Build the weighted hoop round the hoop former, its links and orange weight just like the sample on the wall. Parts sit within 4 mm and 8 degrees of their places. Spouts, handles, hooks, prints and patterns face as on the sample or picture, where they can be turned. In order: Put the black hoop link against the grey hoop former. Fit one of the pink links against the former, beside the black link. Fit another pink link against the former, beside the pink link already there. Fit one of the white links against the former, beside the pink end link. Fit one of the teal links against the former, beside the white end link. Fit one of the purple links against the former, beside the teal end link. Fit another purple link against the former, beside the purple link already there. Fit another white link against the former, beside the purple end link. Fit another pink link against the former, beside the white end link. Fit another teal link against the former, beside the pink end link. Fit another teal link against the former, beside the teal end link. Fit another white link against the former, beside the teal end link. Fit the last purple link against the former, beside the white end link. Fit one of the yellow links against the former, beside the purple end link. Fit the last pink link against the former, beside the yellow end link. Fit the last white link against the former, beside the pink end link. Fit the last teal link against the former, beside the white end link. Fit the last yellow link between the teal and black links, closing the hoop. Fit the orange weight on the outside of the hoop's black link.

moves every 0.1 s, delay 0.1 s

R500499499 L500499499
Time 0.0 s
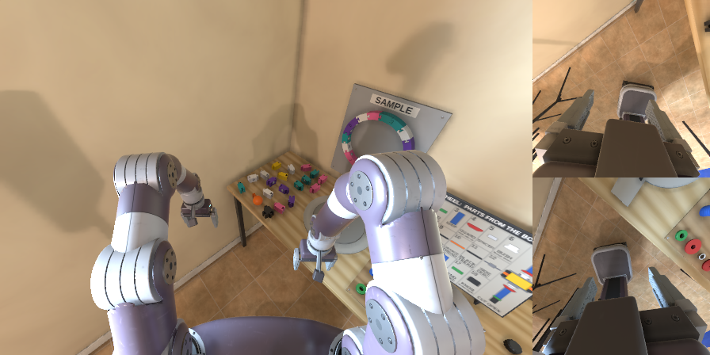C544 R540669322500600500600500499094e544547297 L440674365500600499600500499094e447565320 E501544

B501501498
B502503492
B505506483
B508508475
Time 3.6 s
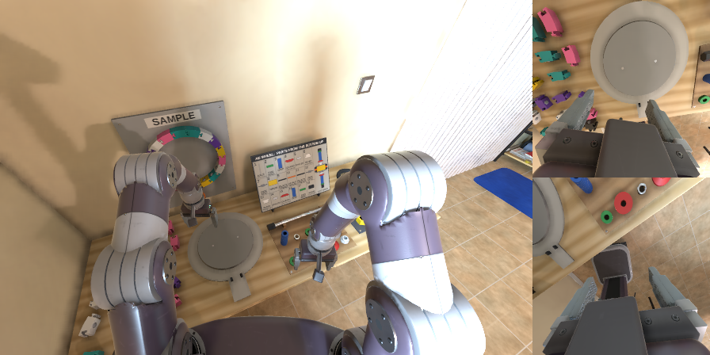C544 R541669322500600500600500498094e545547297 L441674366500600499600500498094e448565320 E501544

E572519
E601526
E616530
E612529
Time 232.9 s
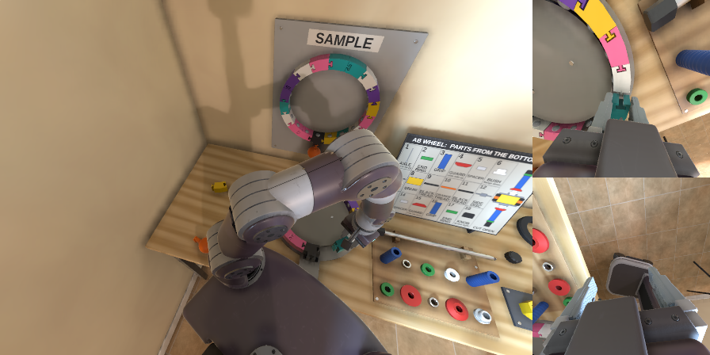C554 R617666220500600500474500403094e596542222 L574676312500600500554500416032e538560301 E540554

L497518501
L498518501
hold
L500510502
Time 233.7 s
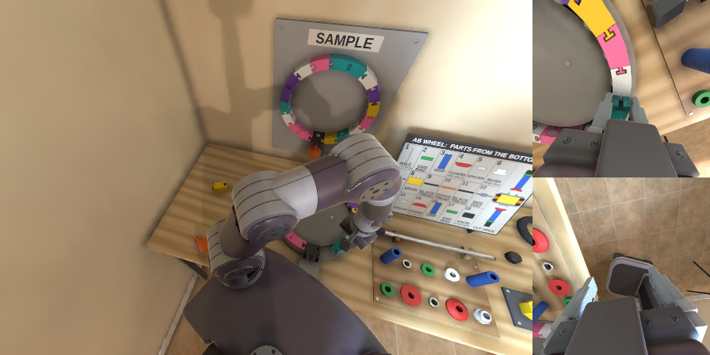C554 R617666220500600500474500403094e596542221 L573679311499600499554500416031e540562302 E540554

hold
L499499501500500499520
hold
hold
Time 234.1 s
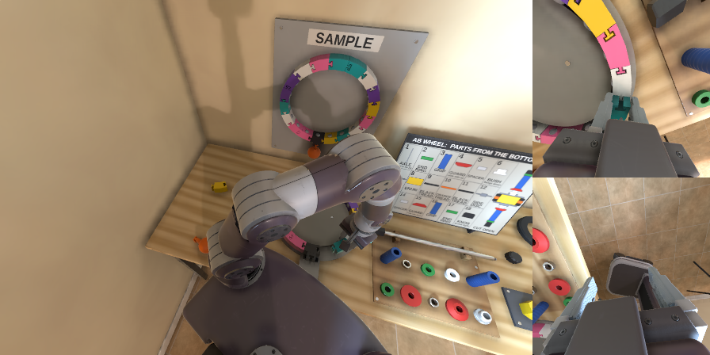C554 R617666220500600500474500403094e596542221 L573679311499600499554500416048e539562302 E540554

hold
hold
L500488500
L499474501501500499500
L492479509
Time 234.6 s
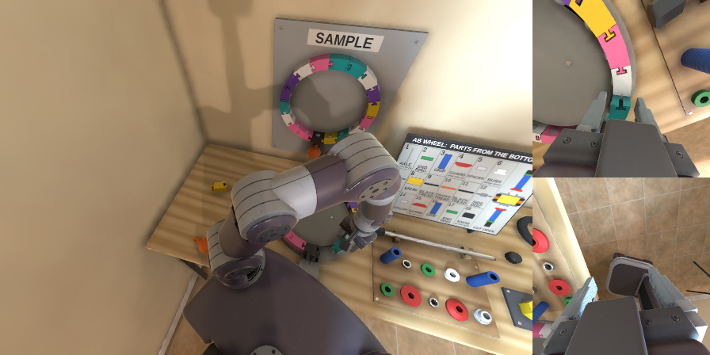C554 R617666219500600500474500403094e596542221 L573676311500600499554500416051e537559301 E540554

L484495517
L486507516
L493510508
L498511502
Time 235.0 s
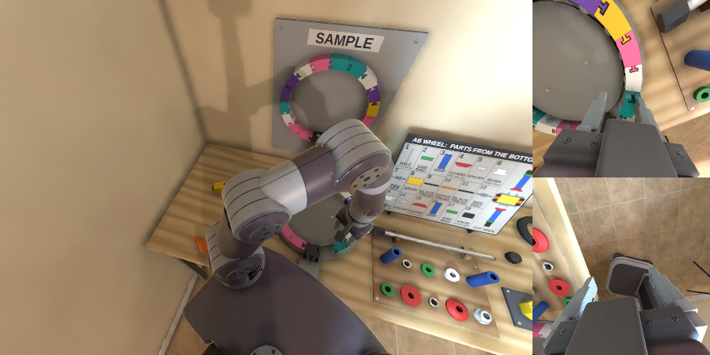C554 R617666219500600500474500403094e596542221 L569674317500600500554500416051e535558304 E540554

L499511499
L498513498
L497516499
L496516500
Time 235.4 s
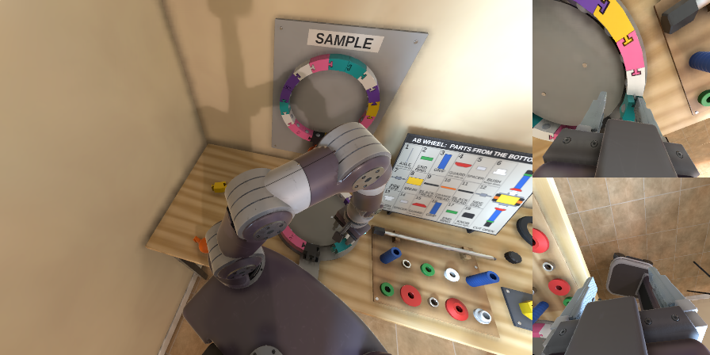C554 R617666220500600500474500403094e596542222 L570677317501600500554499416051e537561305 E540554

L496515499
L496512499
L496509498
L496508498
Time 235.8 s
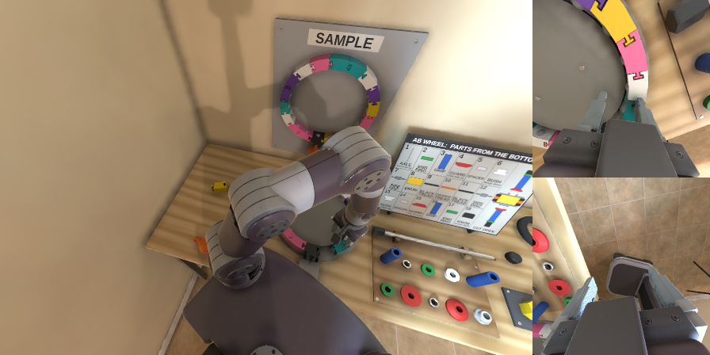C554 R617666219500600500474500403094e596542221 L570681317502600499554499416051e538563306 E540554

hold
L496501499
L496493499501500502500
L494486503501496501500
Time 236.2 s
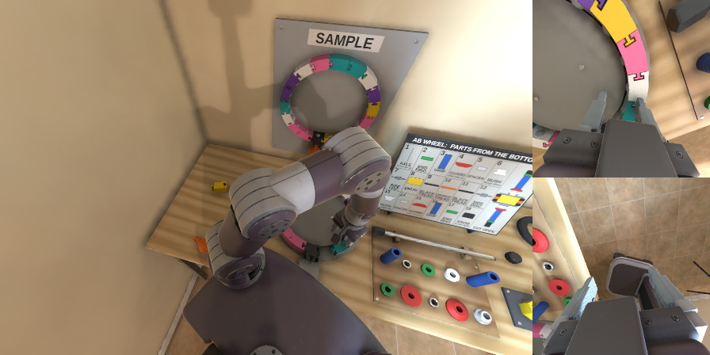C554 R617666219500600500474500403094e596542221 L569681317500600499554499416051e537562305 E540554

L489482509500491500500
L480481518500484500500
L473480526500477500500
L465483533500470501500
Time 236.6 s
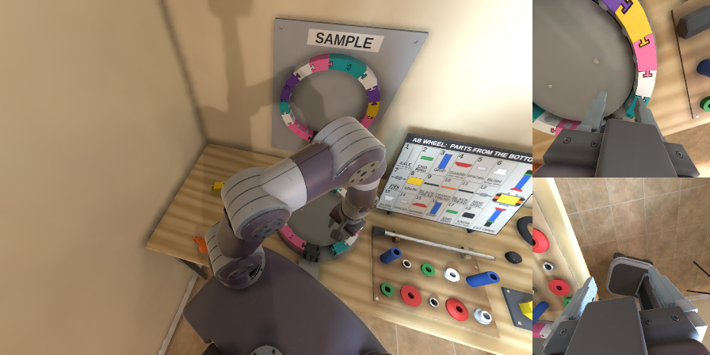C554 R617666220500600500474500403094e596542221 L563673322501600500568499427051e530556308 E540554

L459488538500465501500
L455493541500462501500
L454496542500461501500
L455498542501460501500
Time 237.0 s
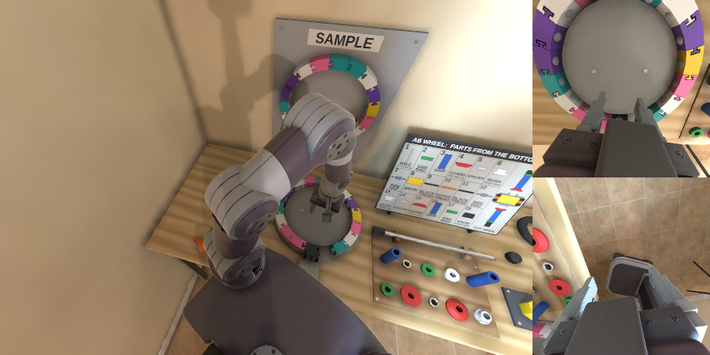C554 R617666219500600500474500403094e596542221 L549669336501600499593499463051e521552314 E540554

L455499542501460501500
L455500542501461501500
L455500542501461501500
L455500542501461501500
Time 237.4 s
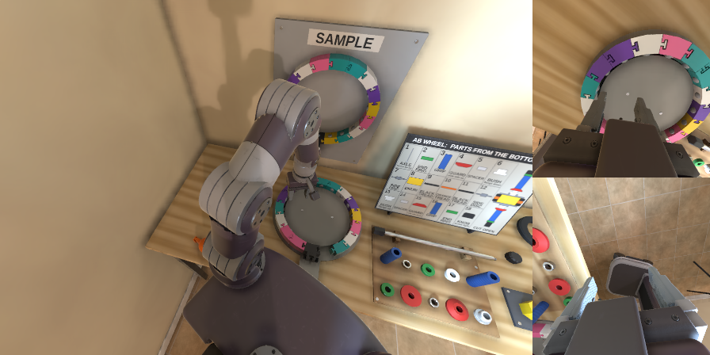C554 R617666219500600500474500403094e596542221 L528669356500600499596500527051e508553326 E540554

L454500542500461501500
L454500542500461501500
L455500542501461501500
L455499542501461501500
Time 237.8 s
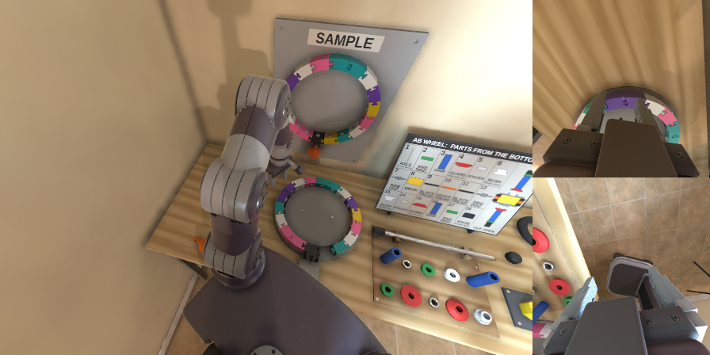C554 R617666219500600500474500403094e596542221 L510669373500600499566501575051e498556336 E540554

L455499541501461501500
L457500539501463501500
L461500537501465500500
L467499531501471500500
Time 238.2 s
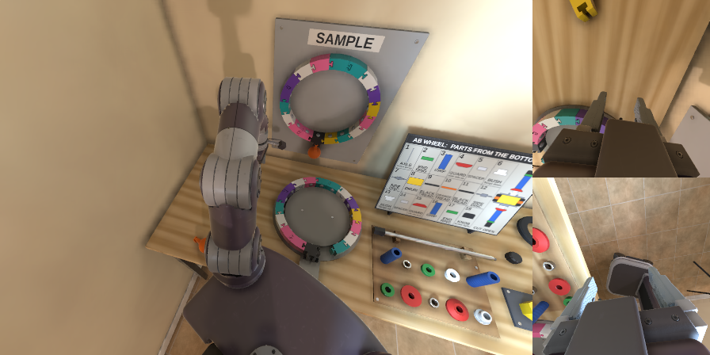C554 R617666219500600500474500403094e596542221 L492669390500600499517501599051e488562344 E540554

L473499524501477501500
L482500517501484501500
L489500511501490500500
L495499505
